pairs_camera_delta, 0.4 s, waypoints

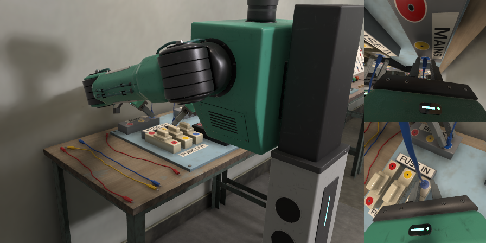R -28 -1 1463, -64 69 32, 11 -34 94, 27. L -145 -35 1548, 56 57 59, -53 -31 79, 27. Base. Camera 558, 2 -94 -34

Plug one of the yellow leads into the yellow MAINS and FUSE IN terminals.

R: position x=+21 y=-43 z=-39 rotation rx=-0.3 ry=+2.3 rz=-3.3 grip=+1 | L: position x=-34 y=-25 z=-44 rotation rx=-2.9 ry=+0.7 rz=+4.6 | base forward=+0 left=+0 turn_left=+0.0
